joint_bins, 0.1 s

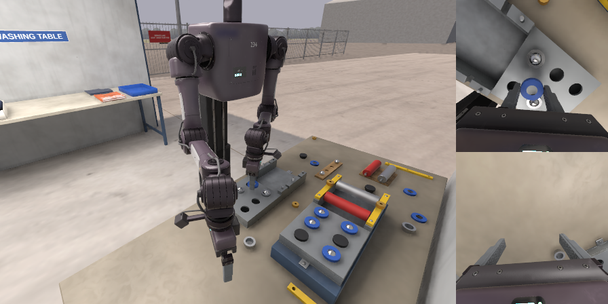R joints 13 6 18 86 12 -100 81, 489 -395 121, 0 0 -100, -93 38 0, 110. L joints -2 1 -52 98 -12 -96 100, 284 -75 82, 0 1 -100, 59 -80 -1, 46. Torso joints 915. Base. Camera 778 -598 619, -69 54 -48, 62 78 0

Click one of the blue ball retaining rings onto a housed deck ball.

128 128 128 128 128 128 128 255 130 126 121 125 127 129 127 82 128 128 128 128
